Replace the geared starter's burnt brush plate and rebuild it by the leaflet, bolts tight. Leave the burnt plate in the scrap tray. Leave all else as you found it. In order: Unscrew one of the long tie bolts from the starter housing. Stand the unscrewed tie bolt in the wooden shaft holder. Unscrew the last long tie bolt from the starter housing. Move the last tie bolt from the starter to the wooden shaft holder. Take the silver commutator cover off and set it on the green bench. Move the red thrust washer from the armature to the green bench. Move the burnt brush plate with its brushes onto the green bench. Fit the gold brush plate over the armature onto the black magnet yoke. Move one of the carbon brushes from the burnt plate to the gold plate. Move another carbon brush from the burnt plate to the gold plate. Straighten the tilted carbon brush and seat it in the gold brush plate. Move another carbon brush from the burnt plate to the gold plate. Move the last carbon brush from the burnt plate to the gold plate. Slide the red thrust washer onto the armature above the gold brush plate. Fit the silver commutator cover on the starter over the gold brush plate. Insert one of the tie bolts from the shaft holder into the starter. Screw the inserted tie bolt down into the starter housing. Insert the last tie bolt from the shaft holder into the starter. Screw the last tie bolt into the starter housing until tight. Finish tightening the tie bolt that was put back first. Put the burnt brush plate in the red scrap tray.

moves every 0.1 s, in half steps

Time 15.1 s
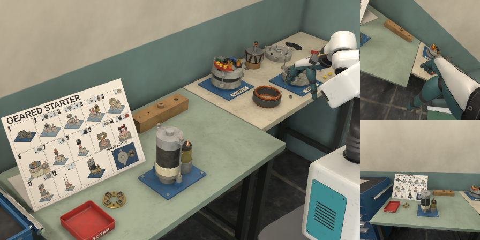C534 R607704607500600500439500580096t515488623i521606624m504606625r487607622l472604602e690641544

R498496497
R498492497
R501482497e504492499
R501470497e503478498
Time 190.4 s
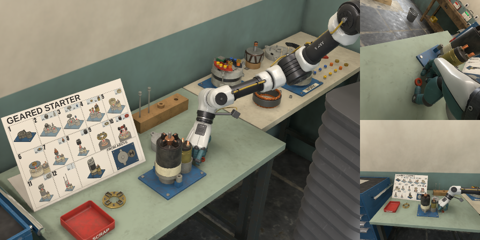C534 R529776598500600500466500406018t517524607i517570608m506543573r490541564l478539558e608702639

R502474499m500500501r500500502l500500501
R503464501503500501500
R502460499r500499501
R501462497
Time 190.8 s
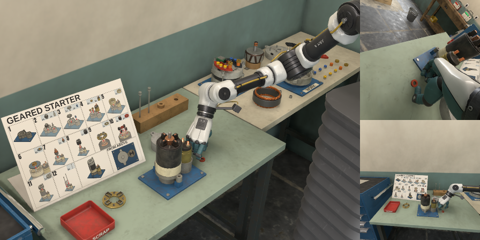C534 R529769598500600501466501406018t517524607i517570608m506543574r490541566l478539559e609700643

R501470497
R502484499
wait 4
Ri500500501
Rt501495507i500507509m499501510
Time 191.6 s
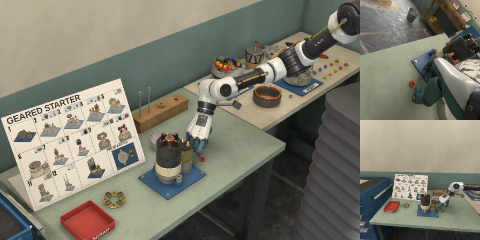C534 R529767598500600501466501406018t517524607i517571608m506543574r490540566l478539559e609698645

Rt502483516i501520516m499509530
Rt499471517i502527515m499536547
Rt500471509i505524507m501558539
Rt497480501i503514501m501546522
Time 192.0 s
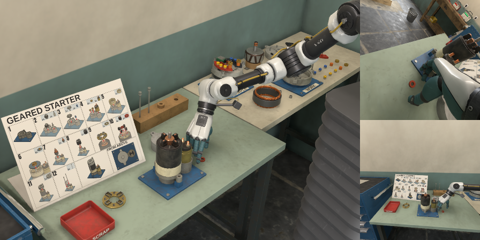C534 R529767598500600501466501406074t517497625i519599626m505574621r490540566l478539559e609698645

Rt498491498i505507499m501529503
Rt498496499i503503499m500514500
Rm500512499
Rm499511499
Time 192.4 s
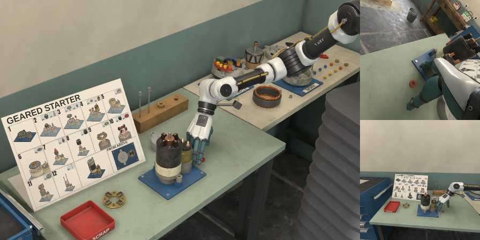C534 R530767598500600501466501406096t515488623i524603625m507603626r490540566l478539559e609698645

R501486494t500504501i500496500m499499499
R506470491i500497500
R513448487500502500500t500505501
R519430482500504500500t499506500m500495500
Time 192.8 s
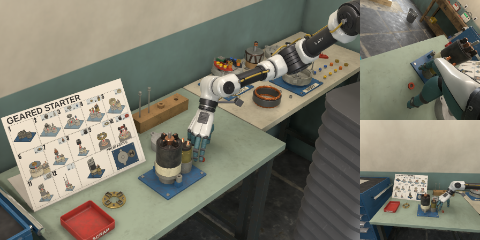C534 R531762597500600501466501406092t516492624i523596627m506602625r490540566l478539559e609696648

R518414473500506500500i501504498m500495500
R508404465500508500500t500502500i501506498m500499500
R494400460500510500500t500505501i500504499m500498500r500500499
R481400455499512498500t500501500i500505498m500498500r499500500
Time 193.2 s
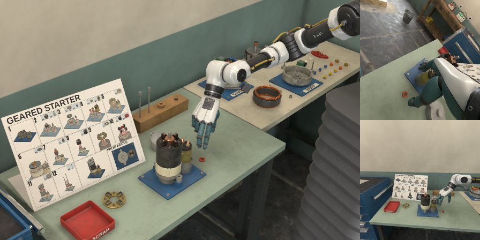C534 R532743591499600501461501408086t515497624i524596627m506599625r490540566l478539559e607688656

R467406452499514498500i500503498
R453412452500516500500r500500501
R442422450500518500500t500499500l501500501
R433434449500520500500
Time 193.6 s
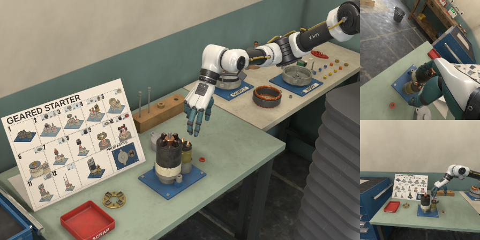C534 R523726582500600500451500413083t515498624i523595627m506596625r490540566l478539559e599692646

R427448451500520500500
R426464456500522500500t500502500i501508498m500499500
R430482461500522500500t500505501i500506498m500498500r500500498l500500498
R437500468501520502500r500500497
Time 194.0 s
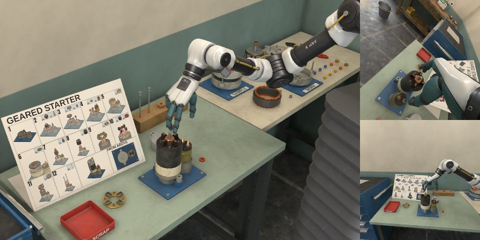C534 R509718573501600500438500421084t515499624i524600626m506596625r490540566l479539560e589699623

R453514477501518502500t500498500i500498499m500501500r499500500l500499500
R472528488501514502500i500496500r500500501l500500501
R487532495501510502500r500500502
R497528499
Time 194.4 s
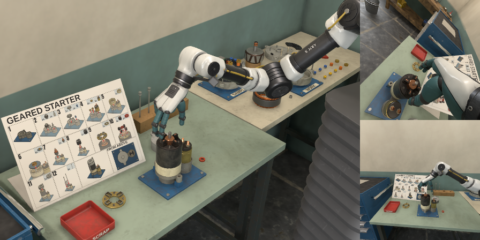C534 R501723569501600500430501428084t515498625i523597626m506596625r490540566l479539559e587701612

R502520499
R503508501
hold
hold
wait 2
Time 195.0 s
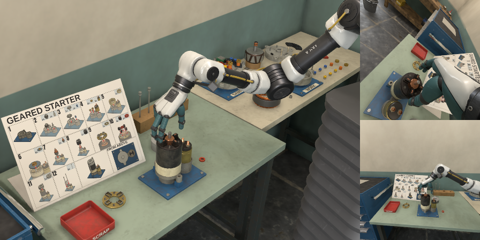C534 R501726569500600500430501429084t515497625i523597626m506596625r490540566l479539559e588701612

hold
R504496499
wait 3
R503506501
R503518501498500501500
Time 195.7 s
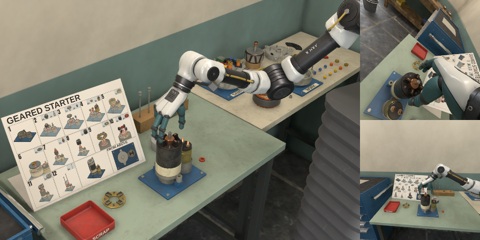C534 R501727569500600500430500429084t515497625i523597626m506596625r490540566l479539559e588702612

R503526501
R503524501
R502518499
R502514499
